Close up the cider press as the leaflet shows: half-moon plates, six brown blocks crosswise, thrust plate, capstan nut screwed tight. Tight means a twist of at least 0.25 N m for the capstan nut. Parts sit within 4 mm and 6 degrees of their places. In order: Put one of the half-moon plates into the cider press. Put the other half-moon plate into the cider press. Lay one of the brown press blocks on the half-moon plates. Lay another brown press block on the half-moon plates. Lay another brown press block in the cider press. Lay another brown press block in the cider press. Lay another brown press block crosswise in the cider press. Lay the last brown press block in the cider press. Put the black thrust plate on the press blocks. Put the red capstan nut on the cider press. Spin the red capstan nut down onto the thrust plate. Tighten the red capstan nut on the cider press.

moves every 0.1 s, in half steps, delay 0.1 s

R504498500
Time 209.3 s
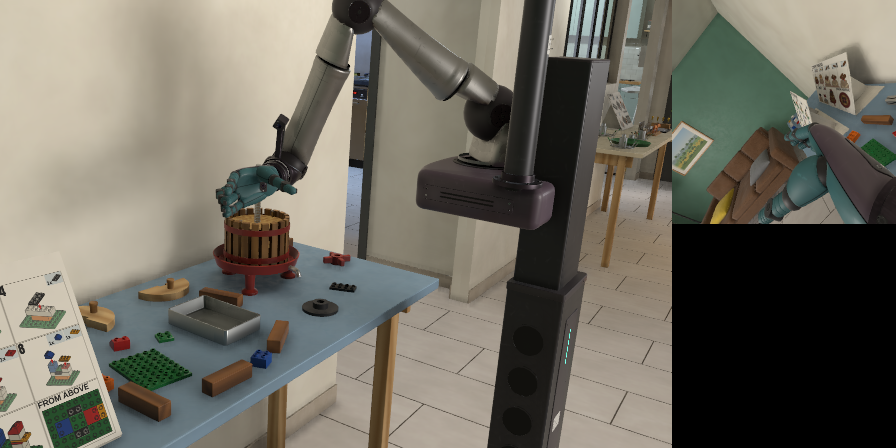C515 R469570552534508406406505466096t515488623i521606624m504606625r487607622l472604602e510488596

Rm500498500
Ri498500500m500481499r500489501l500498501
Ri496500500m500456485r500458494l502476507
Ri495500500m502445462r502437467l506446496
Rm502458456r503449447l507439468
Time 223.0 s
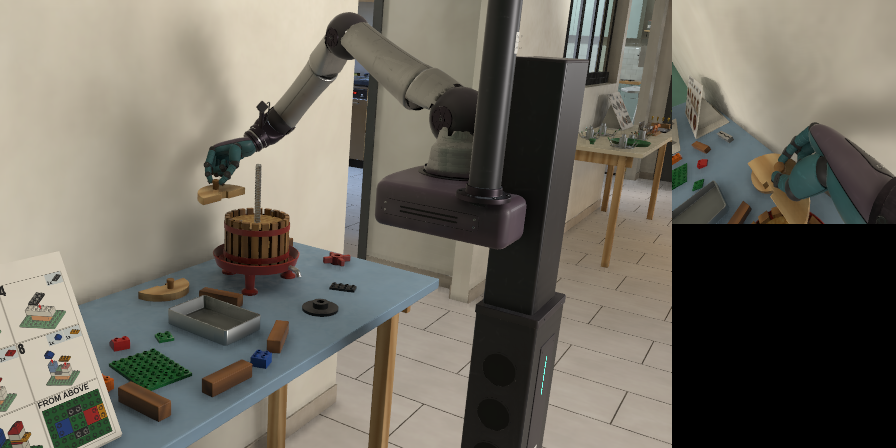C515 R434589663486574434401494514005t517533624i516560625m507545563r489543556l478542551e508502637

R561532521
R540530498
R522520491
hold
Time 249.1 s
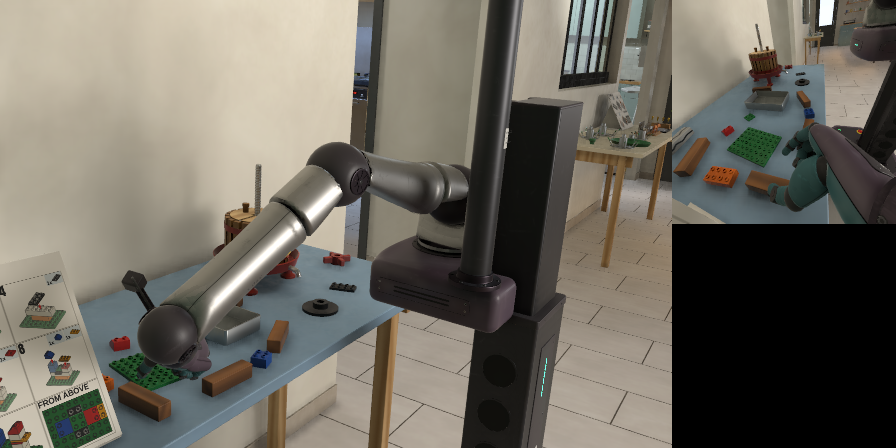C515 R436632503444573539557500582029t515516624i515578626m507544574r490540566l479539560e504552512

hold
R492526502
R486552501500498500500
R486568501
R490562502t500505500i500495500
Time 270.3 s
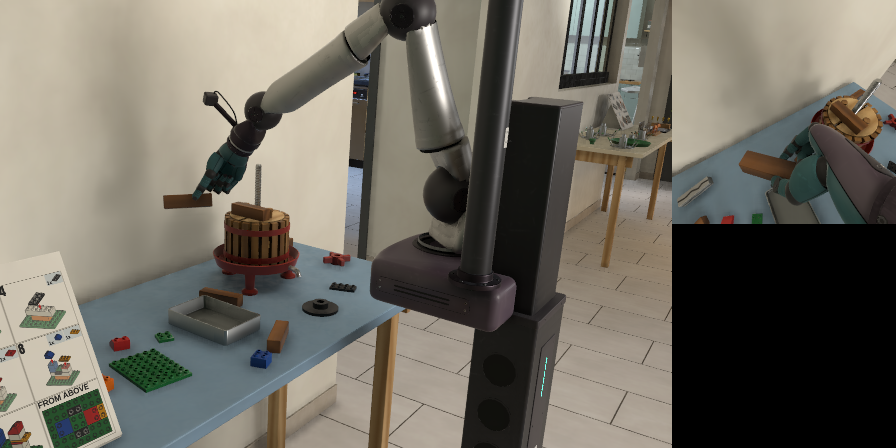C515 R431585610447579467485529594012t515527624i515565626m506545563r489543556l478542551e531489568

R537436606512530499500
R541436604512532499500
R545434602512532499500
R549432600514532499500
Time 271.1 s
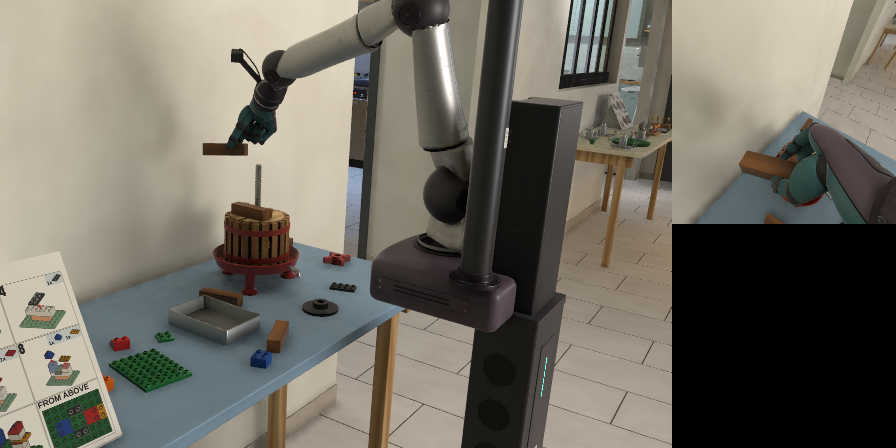C515 R446563646442582500521515597012t515527624i515565626m506545563r489543556l478542551e537488566

R568430585514534501500
R572434584516534503500
R578456580516536503500
R580486576516534503500
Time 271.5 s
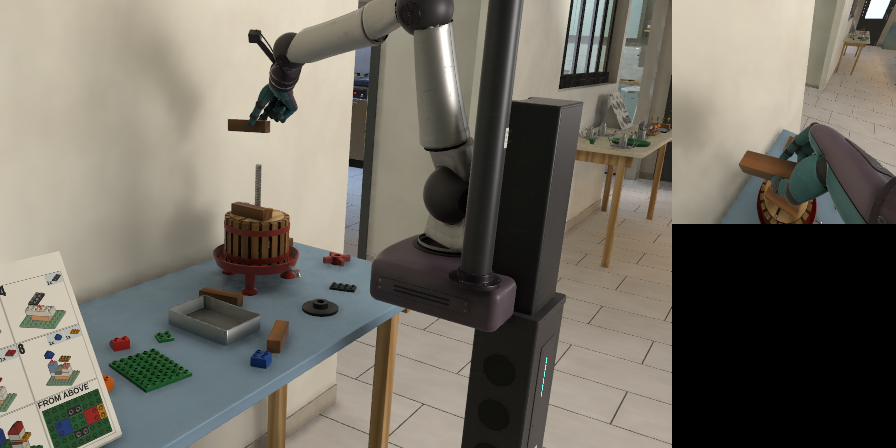C515 R457551661444580518540507591012t515527624i515565626m506545563r489543556l478542551e539487565

R565536557512528501500
R544582538508520500500
R525614519506512500500
R514626509
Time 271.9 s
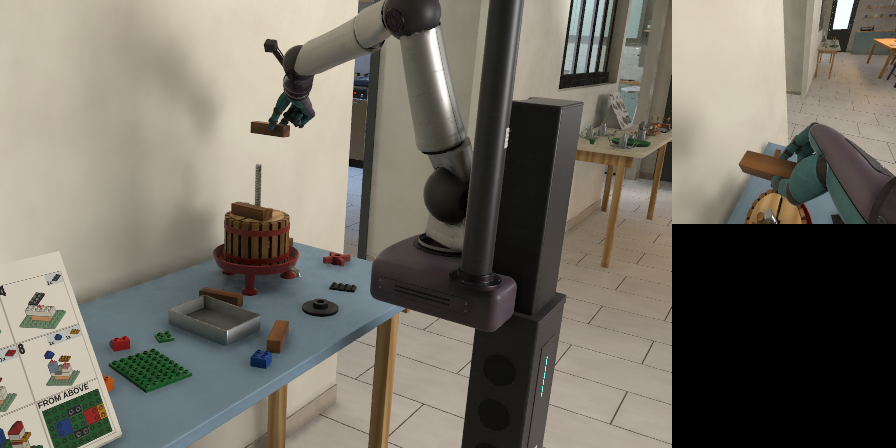C515 R467558671447578532554502584012t515527624i515565626m506545563r489543556l478542551e533490563

R508630500
R504628498
R500622492
R495608486
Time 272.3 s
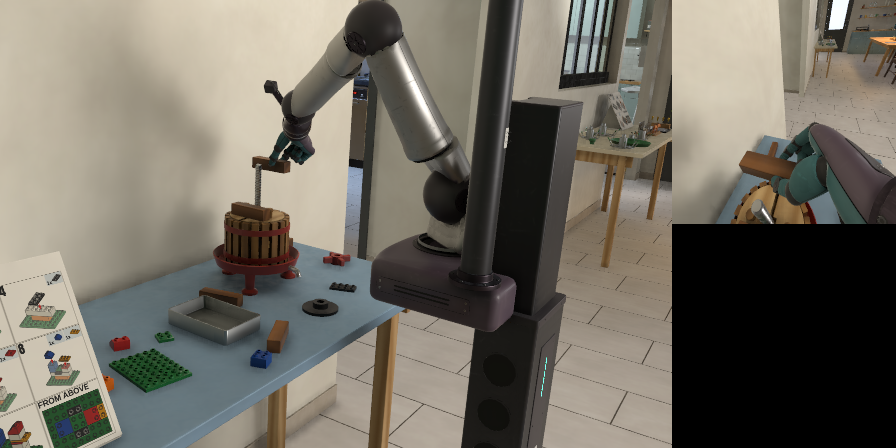C515 R468580672448578534555500584012t515527624i515565626m506545563r489543556l478542551e516498560

R489586477
R487562473
R491536480
hold
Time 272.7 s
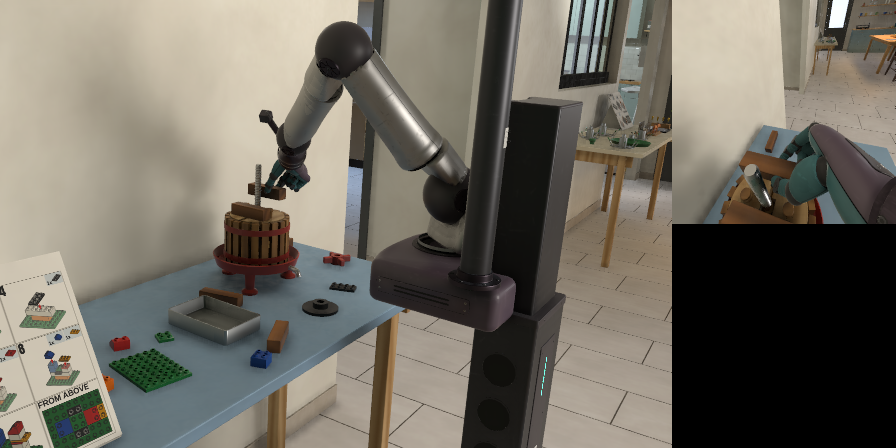C515 R466595668448578534555500583012t515527624i515565626m506545563r489543556l478542551e504507557

hold
hold
hold
R502506496500502502500
R502512492
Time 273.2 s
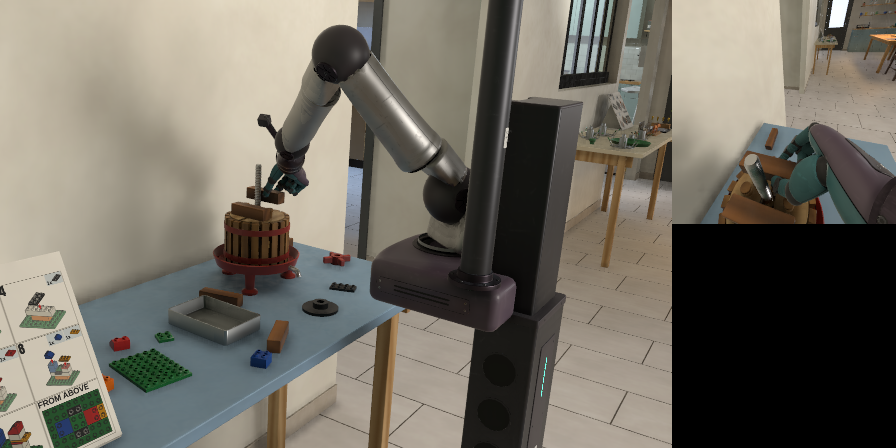C515 R465596667448578534555501583012t515527624i515565626m506545563r489543556l478542551e503509556

R502518492
R502518496
R502520500
R502520500
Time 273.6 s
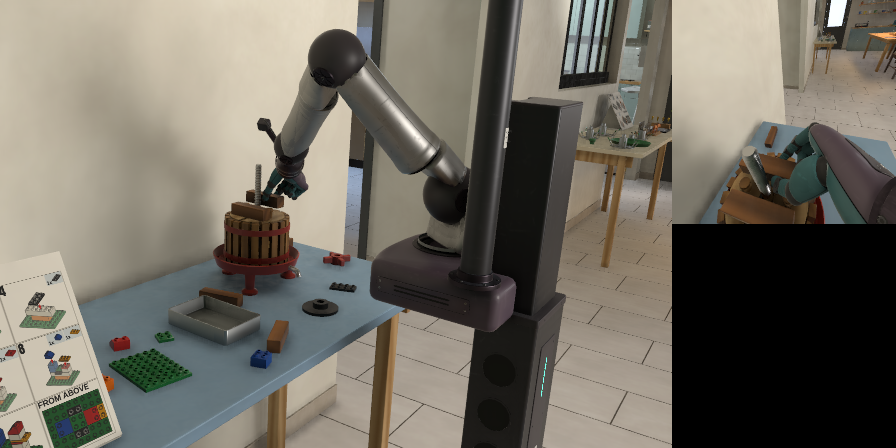C515 R465599666447578535556501583012t515527624i515565626m506545563r489543556l478542551e501511555

R502520500
R504516500
R504512500
R502508500
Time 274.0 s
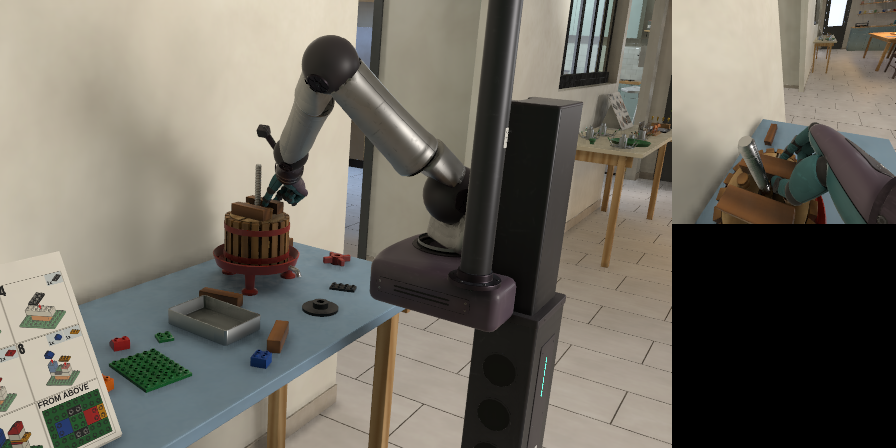C515 R465603666447578535556501583012t515527624i515565626m506545563r489543556l478542551e499513555

R502504500
hold
hold
R502498500502500502500t501511497i502488497
Rt500504499i500496499
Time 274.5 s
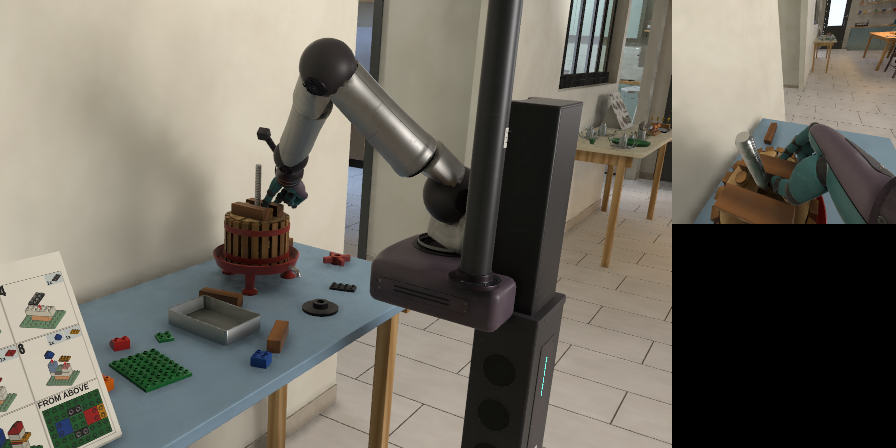C515 R465604666447578535556501583012t515527624i515565626m506545563r489543556l478542551e498514555

R502500500504500502500t500499500i500501500
R504500500502500504500t500497500i500503500
Rt500495500i500505500
Ri500506500m500499505r500498504l501498504
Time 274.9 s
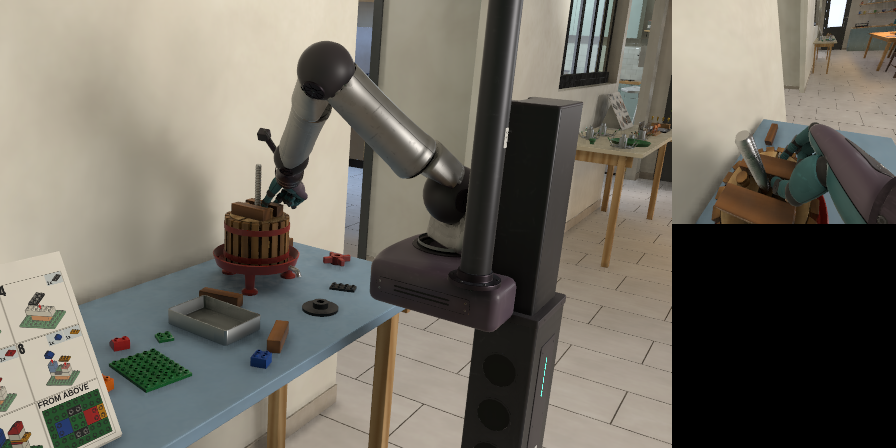C515 R465604666446576536556500583015t514525624i515567626m506545563r489543556l478542551e497516553

Rt501498500i500503500m500498507r500499503l500499503
Rt501500500m500498508r500498507l501498506
Rm500500506r500499504l500500503
Rt500501500m500501504r500500504l500500503
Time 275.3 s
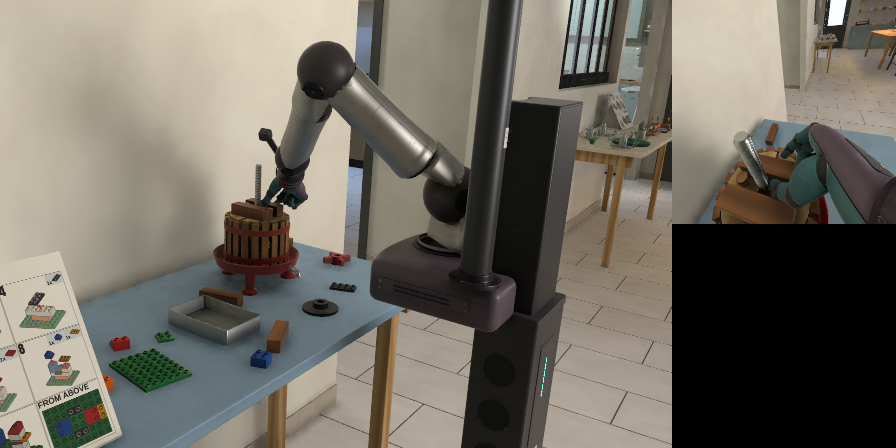C515 R465604666445576536556501583020t515522624i515572626m506543569r490542560l478540555e497516554

Rm500500502r500500502l500500502
R504496500m500501502r500500502
R506484498500500498500r500500502
R510470494498498496500t500494500i500505499r500500502l501500501
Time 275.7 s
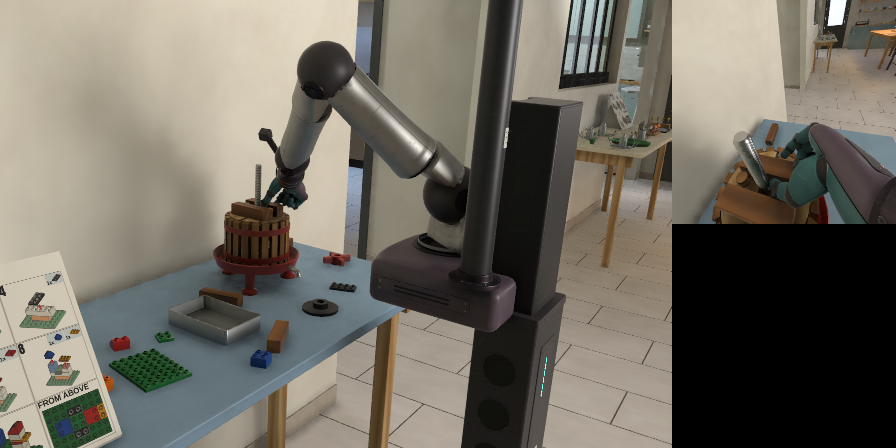C515 R465604666445576536556501583019t515523624i515572626m506543573r490541564l478540558e497515554

R521454477498490496500r500499501
R528448455500480500500i500505500
R507456428502470504500
R474472409504462506500t500499500
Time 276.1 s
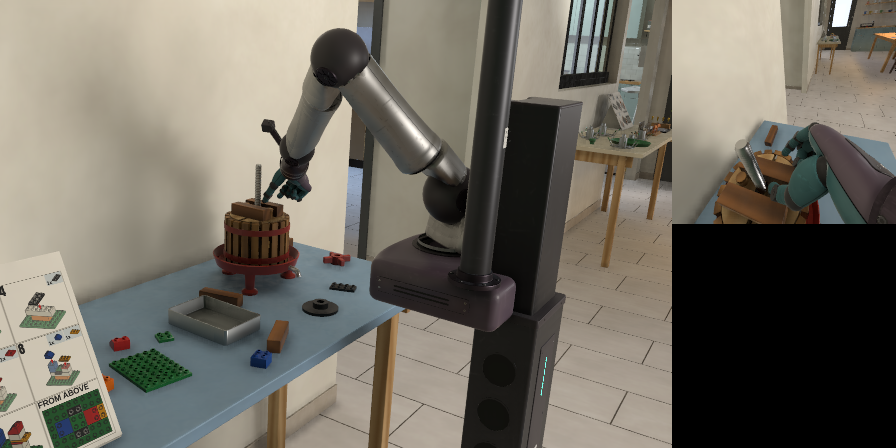C515 R468597663445577533552501586027t515518624i515576625m506544574r490540566l479540559e505509552

R445488401504458506500
R431496403504456508500
R428500406502456510500
R430500411502456510500e517502471
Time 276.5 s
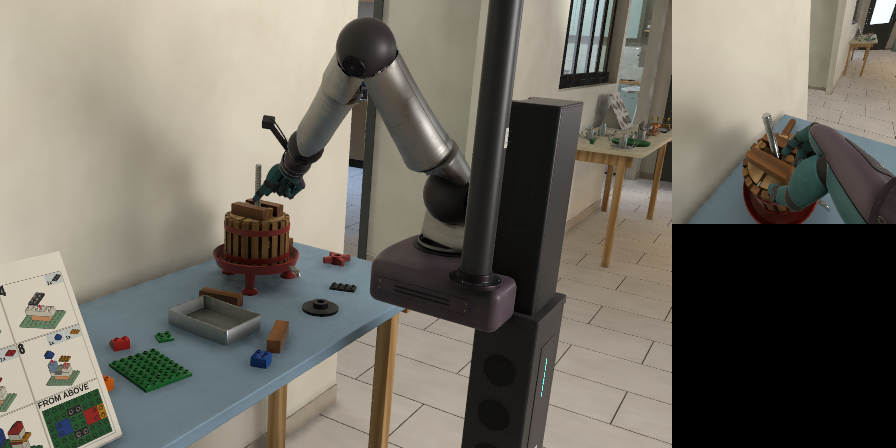C515 R460594646436574520530500595029t515517624i515578626m506544574r490540566l479540559e514505543

R432500413502456510500e513502479
R432500415502456510500e509502486
R432500417500456510500e506496498
R434500419500454510500e504494506
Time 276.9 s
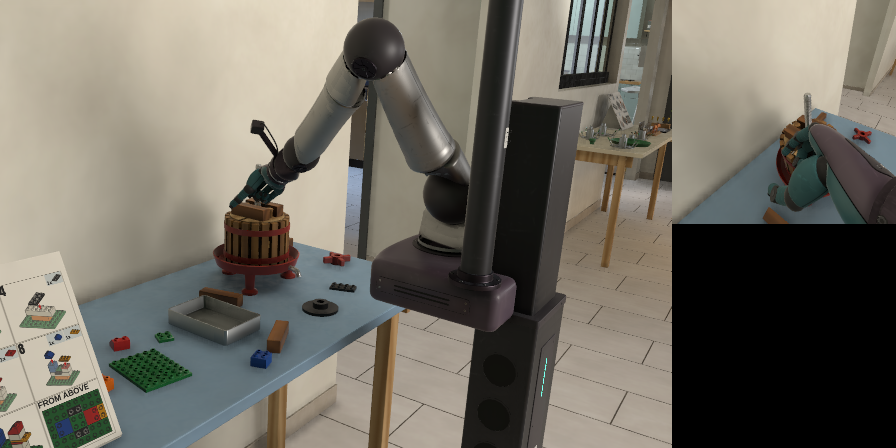C515 R447594630429570504505500600029t515517624i515577626m506544574r490540566l479540559e516505539

R434498421498454508500e499494514
R434500421498454508500e495494520
R434500421498454506500e493492524
R434500421498454504500e489494527
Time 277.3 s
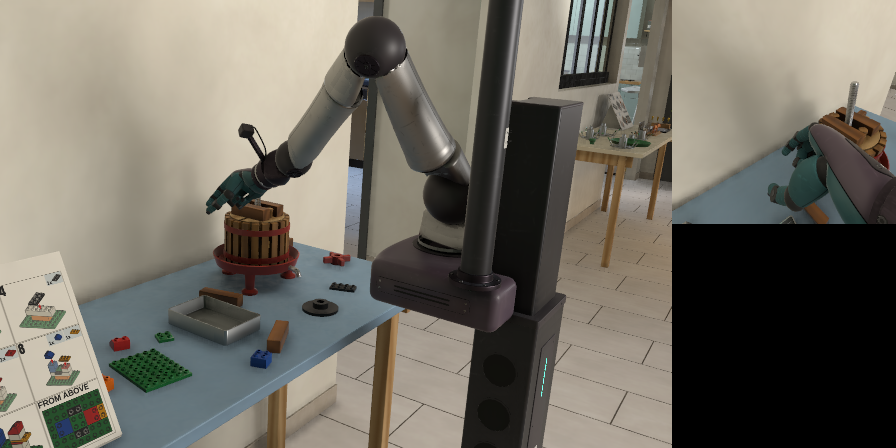C515 R435594615428567484478500598029t515517624i515577626m506544574r490540566l479540559e517504541

R434502421498454504500e483498527
R434506421498454502500e477504527
R434514421500454502500
R432518421500456500500
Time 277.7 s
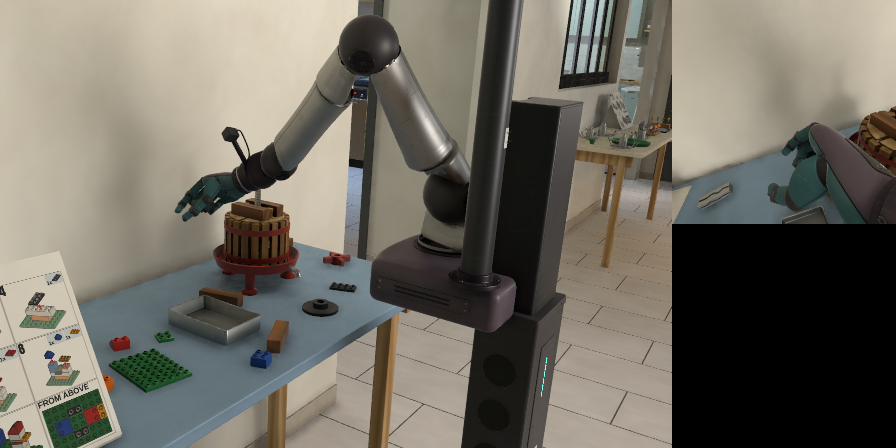C515 R423595601433565464453500588029t515517624i515577626m506544574r490540566l479540559e514504545

R432526421500456500500
R432532421500454500500e447536513
R432542421502454498500e442548507
R432550419502454498500e438558505
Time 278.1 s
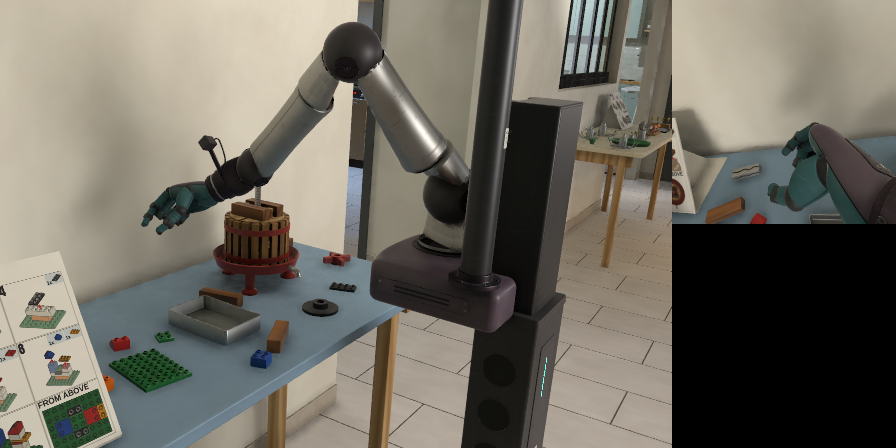C515 R412599586445565448431500572029t515517624i515577626m506544574r490540566l479540559e507508549

R432560421502456498500e436566507
R432566423502456500500e432576509
R434572423502456500500e432584509
R434576421500458500500e435590511
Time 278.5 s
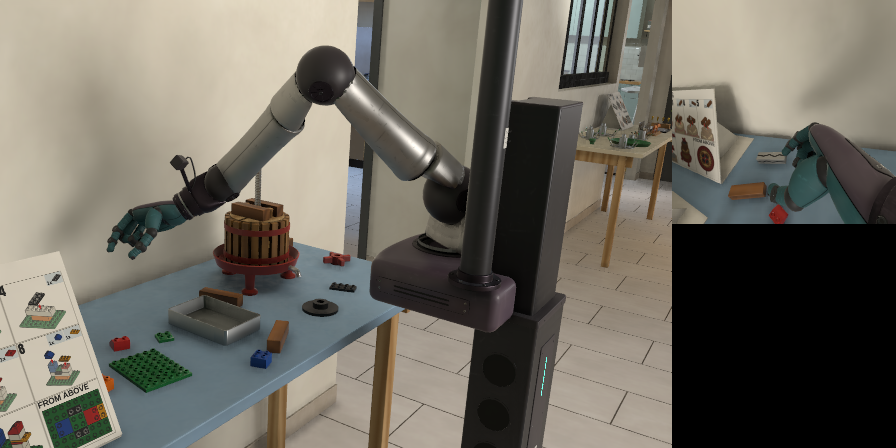C515 R400609572462567436414500551029t515517624i515577626m506544574r490540566l479540559e496519550

R438582425500462500500e439596511
R443584433500468500500
R462580452500480502500
R479572473
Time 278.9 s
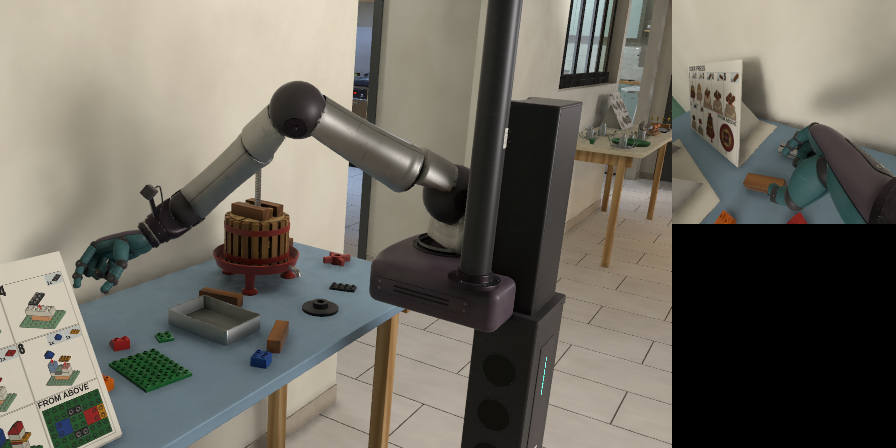C515 R389623558479567429404500529029t515517624i515577626m506544574r490540566l479540559e485535552

R494548490
hold
hold
R502498502500500500500
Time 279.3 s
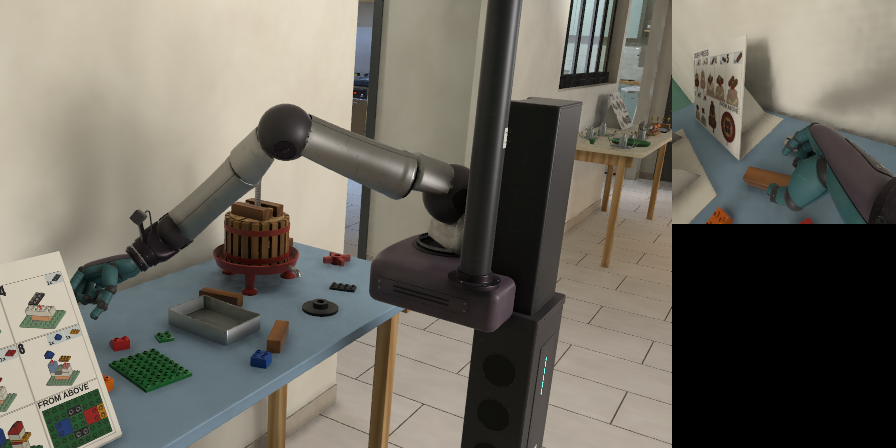C515 R386632554481567428403500525029t515517624i515577626m506544574r490540566l479540559e481543553

hold
R502498502
hold
R500512494
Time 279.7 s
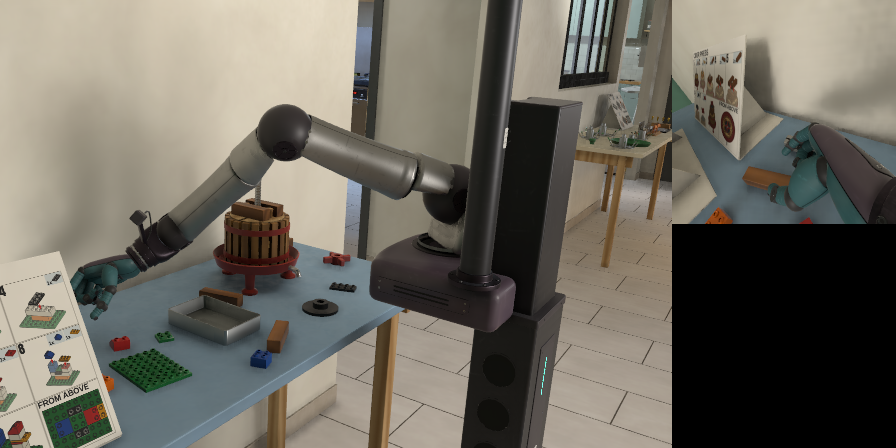C515 R386632555481567428403500525029t515517624i515577626m506544574r490540566l479540559e481543553

R495538480
R491558474e486552491
R491566476e486556493
R497558486t500505500i500494500e488550495
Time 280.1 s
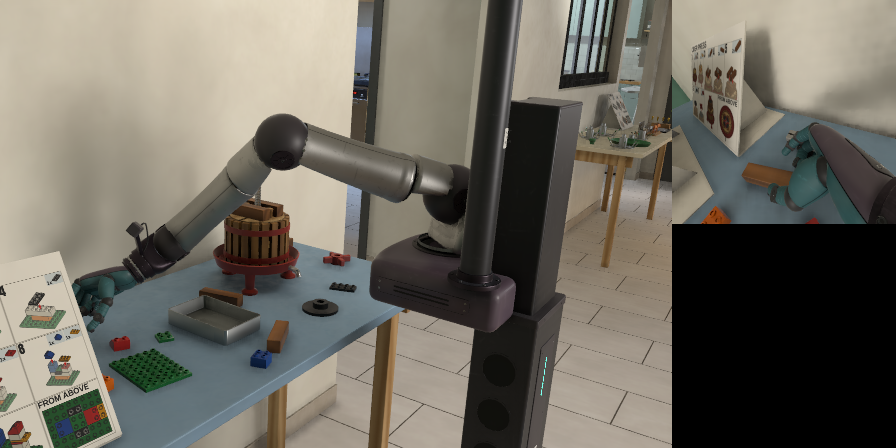C515 R385639552481567428403500525029t515517624i515577626m506544574r490540566l479540559e480547553

R500546494
R502530498t500505500i500494500
Ri500496499
Rt501507499i501492498m500500498r500500499l500500499
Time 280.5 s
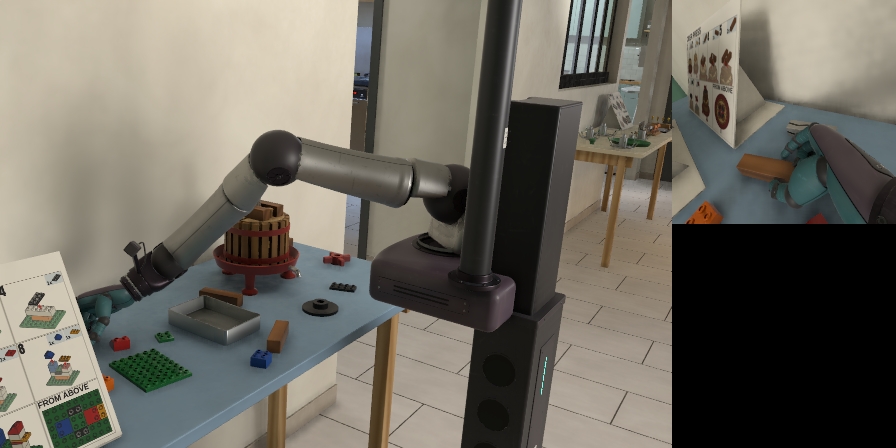C515 R384647550481567428403500525021t515522624i515571626m506544574r490540566l479540559e478554552

Rt500501500i500500499m499500500r500500501l500500501
Ri500502500m500500501
Ri499504501m500500501r500500501
hold
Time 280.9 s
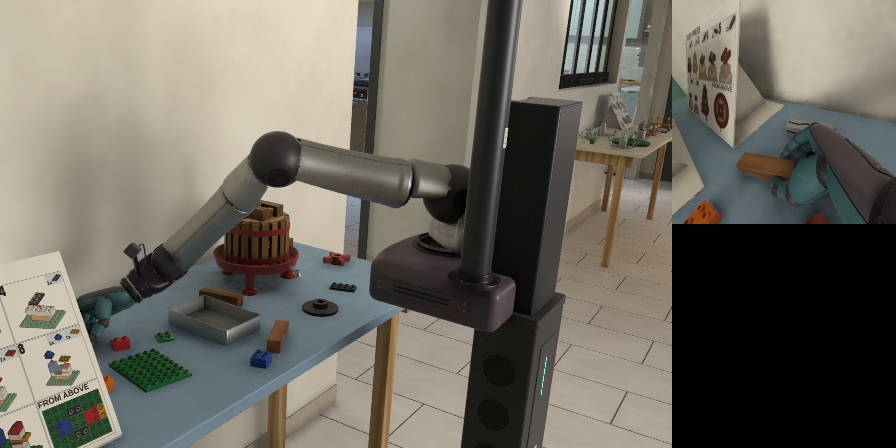C515 R384647550481567428403500525018t515524624i515570625m506544574r490540566l478539560e478555552

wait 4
Rt500505500i500495500
hold
Rt500505500i500495500
Rt500505500i500495500
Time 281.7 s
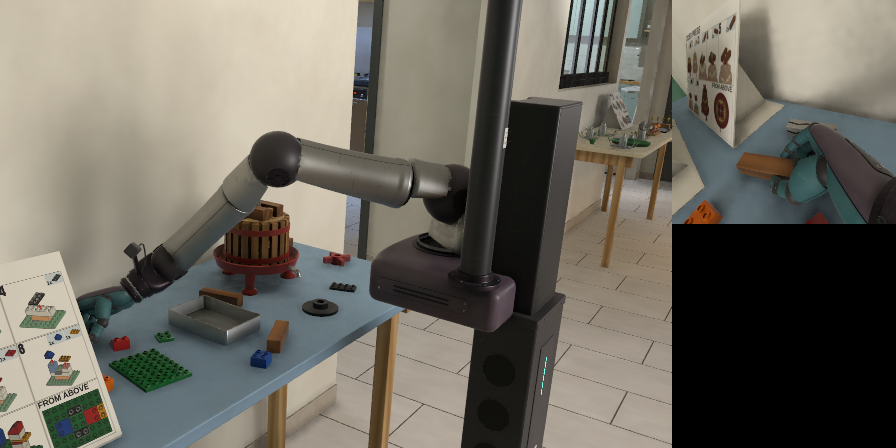C515 R384647550481567428403500525014t515527625i515568626m506544574r490540566l478539560e478555552

Rt500503499r500500499l501500499
Rt501508498i502491498m500500498r500500497l501500498
Rt501514496i502486496m500500497l501500497
Rm500500497r500500497
R504494500t501516496i502485496m500500497r500500497l500500497
R504488500m500500497r500500497
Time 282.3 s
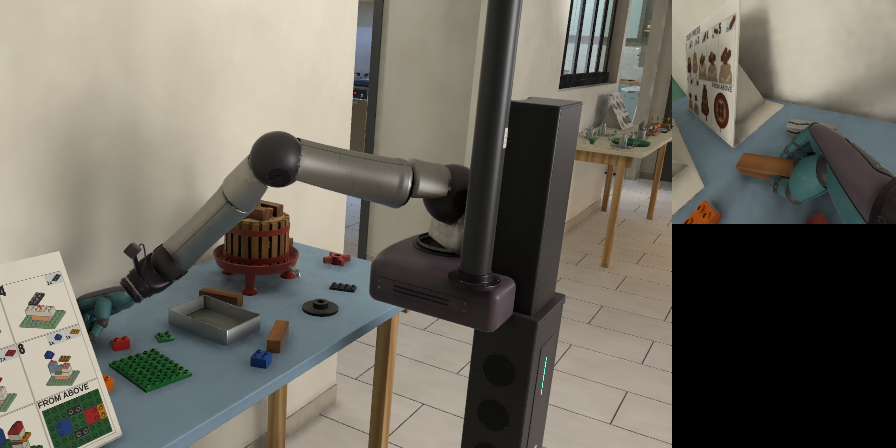C515 R384647550481567428403500525012t515528624i515566626m506544571r490540563l479540557e478555552

R504476500m500500497r500500497l500500498
R502462500m500500497r500501497l501501498
R502446500
R502434500t502515496i502485495m500500497r500501497l500501498
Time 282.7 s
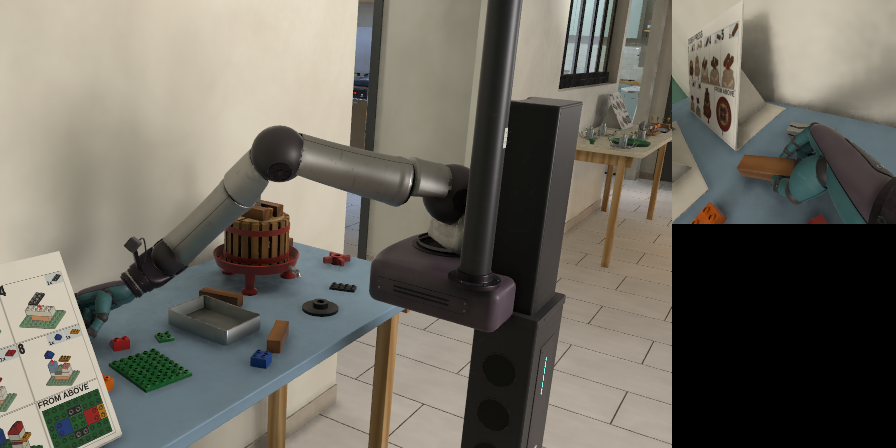C515 R385643550481567428403500526012t515528624i515566626m507544567r490540559l479540554e479552552

R504442500e512464493
R502462500500498500500m500500497r500501498l500500498
hold
hold
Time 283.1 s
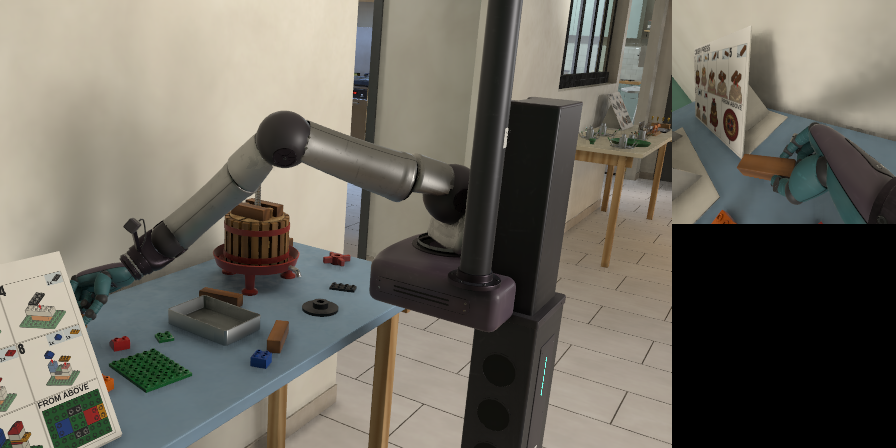C515 R385635550481567428403500525012t515528624i515566625m507544564r490541557l478541552e481545551

Rm500501499r500501499l500501499
hold
R504492502
R504466508500502500500
R505434518
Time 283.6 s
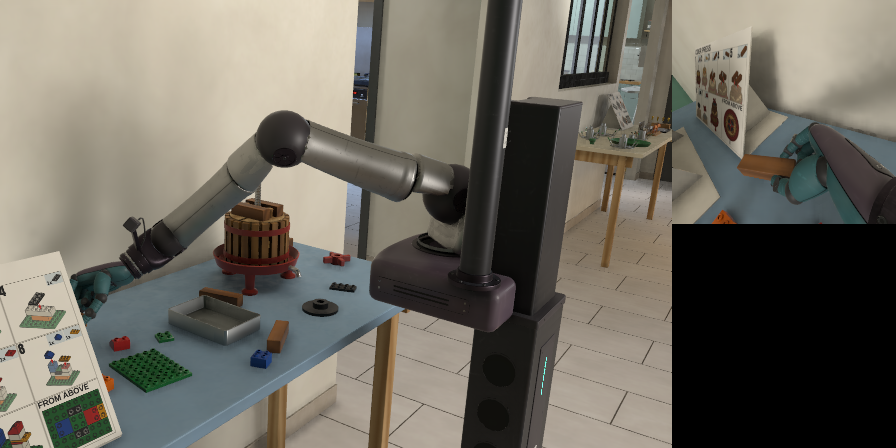C515 R385634550482567428403500525012t515528624i515566625m507545563r490542556l478542551e481545551

R507400526498504502500
R508382532498504502500e530430503
R508372534498506500500
R506368532498506500500
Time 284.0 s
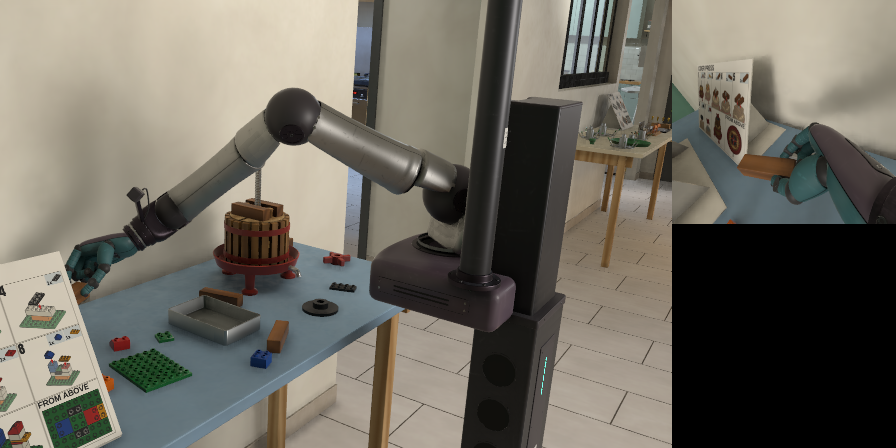C515 R385618555479566428404500527012t515528624i515566625m507545563r490542556l478542551e484535552

R506366534498506500500
R508368536498506500500
R508372534498506500500e540442508
R507384530498504502500e534454504
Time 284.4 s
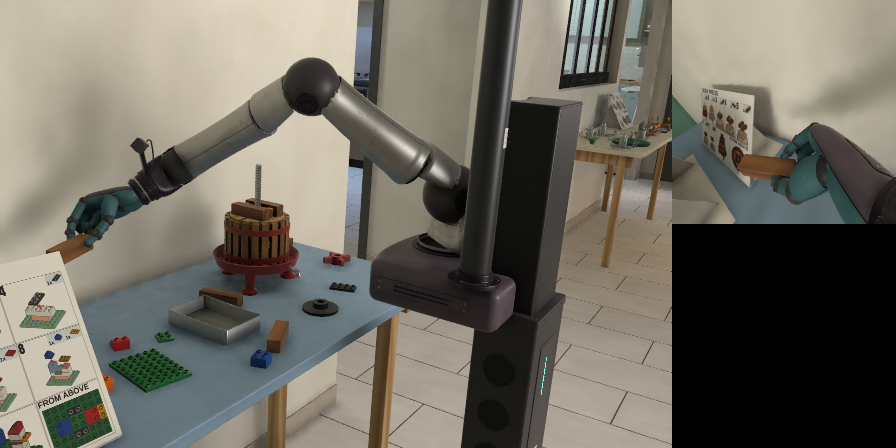C515 R386599560477566428405500531012t515528624i515566625m507545563r490542556l478542551e492523554

R505420518
R504458510
hold
hold
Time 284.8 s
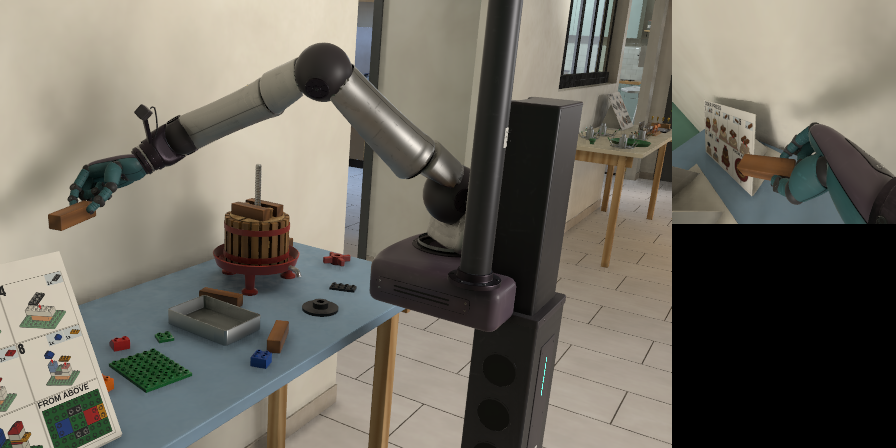C515 R386583564475565428405500532012t515528624i515566625m507545563r490542556l478542551e496516554

hold
hold
B499494500
B498484500
B496473500
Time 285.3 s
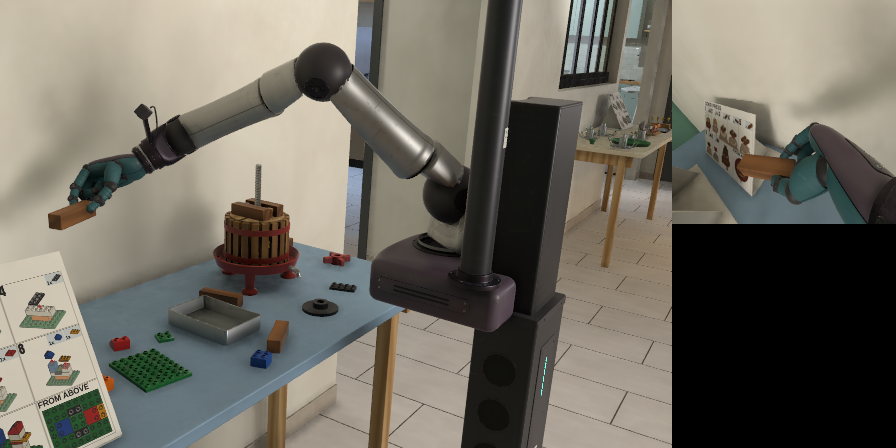C515 R386583564475565428405500532012t515528624i515566625m507545563r490542556l478542551e497516555

B494462501
B492453501
B491445501
B491440500
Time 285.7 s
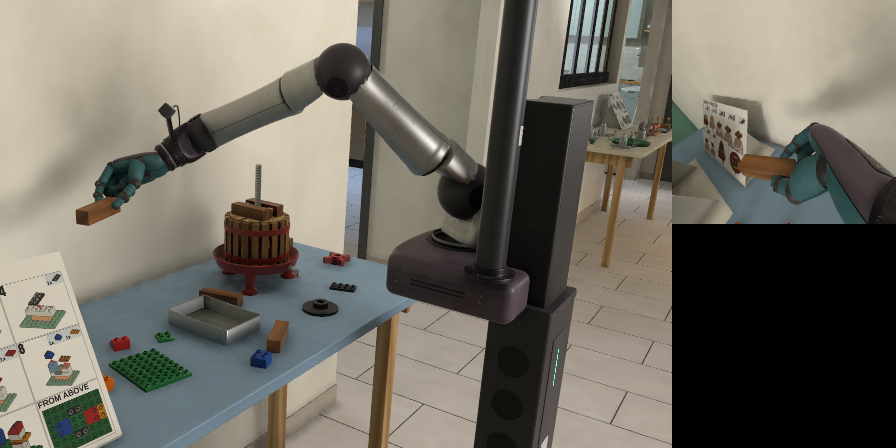C515 R397583575475565428405500532012t515528624i515566625m507545563r490542556l478542551e507516566

B490436501
B490434501
B490434501
B490436501
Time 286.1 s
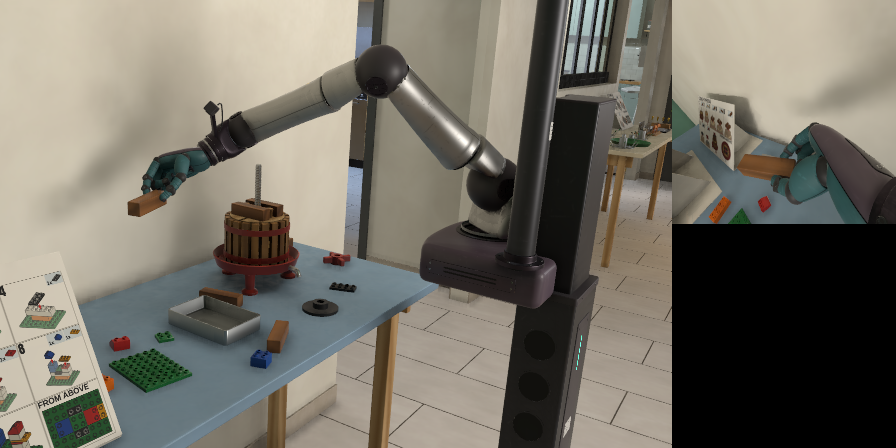C515 R415583595476565428405500532012t515528624i515566625m507545563r490542556l478542551e525516586

B491440501
B492446500
B493454500
B494463500
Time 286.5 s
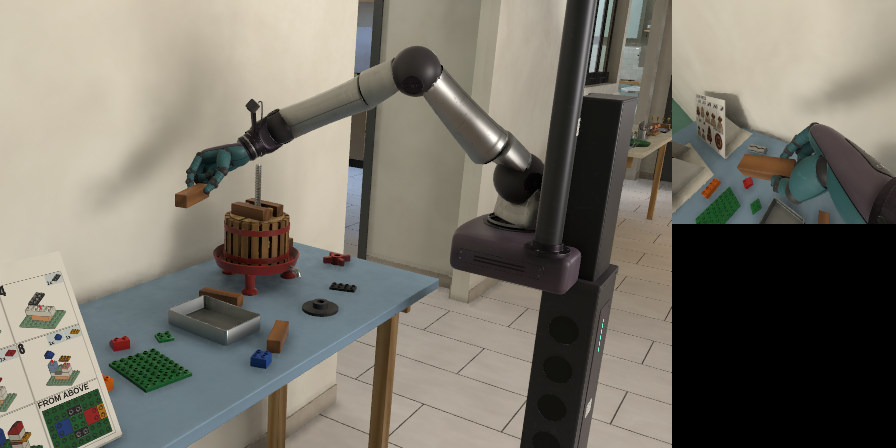C515 R431583612476565428405500532012t515528624i515566625m507545563r490542556l478542551e543516605

B496474501
B498485500
hold
hold
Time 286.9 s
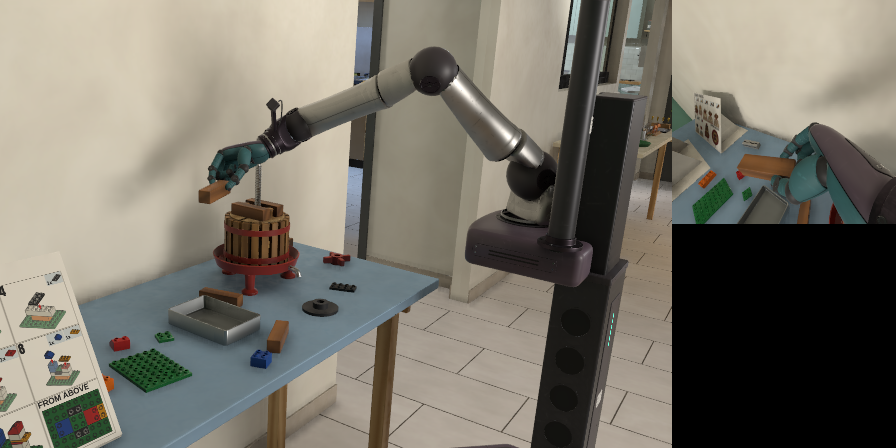C515 R441583623476565428405500532012t515528624i515566625m507545563r490542556l478542551e551516614

hold
hold
hold
hold
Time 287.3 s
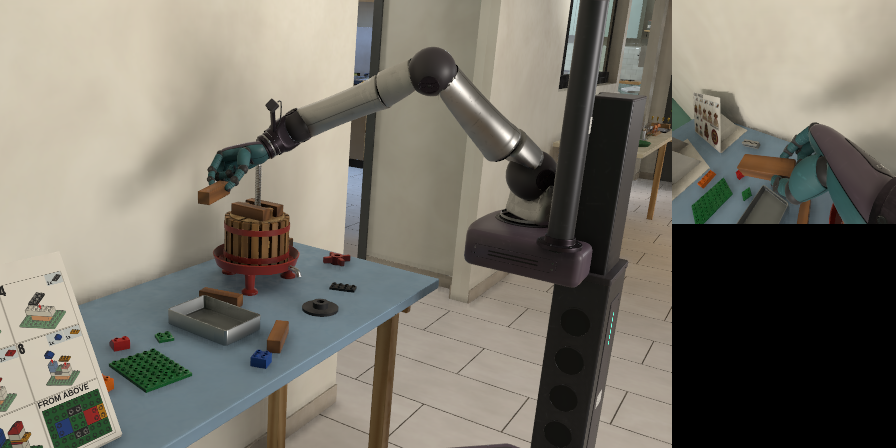C515 R441583623476565428405500532012t515528624i515566625m507545563r490542556l478542551e551516614

Rt503515496r499501500
hold
hold
R485498523500502500500
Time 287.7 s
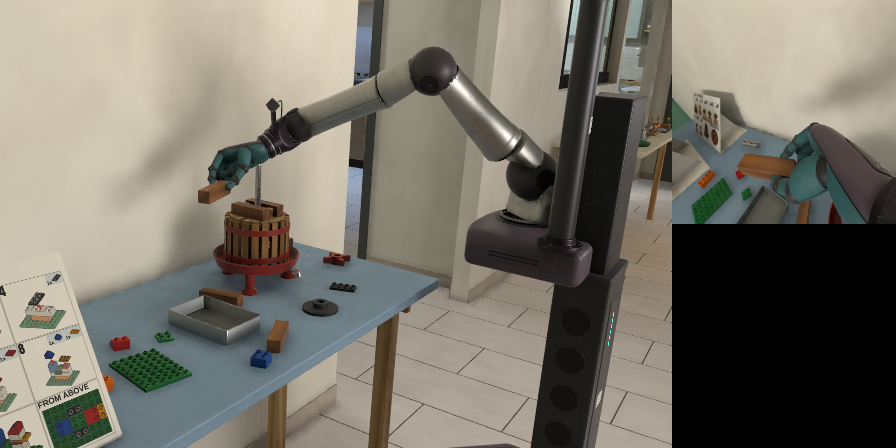C515 R441583623476565428405500532012t516528624i515566625m507545563r490543556l478542551e551516614

R466498548498506500500
R446498578498510500500
R437498593496514500500
R445498605496516498500
